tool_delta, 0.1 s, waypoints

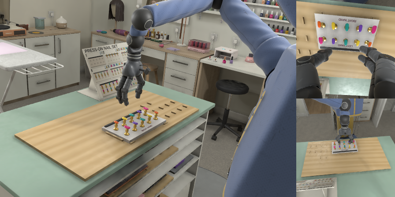R -31 497 1230, 0 100 0, -57 0 -82, 80, tips 0 -52 177, 15 50 178, -15 51 178. Base. Camera 1443, 4 37 93, 100 -9 0

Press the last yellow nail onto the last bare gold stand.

done
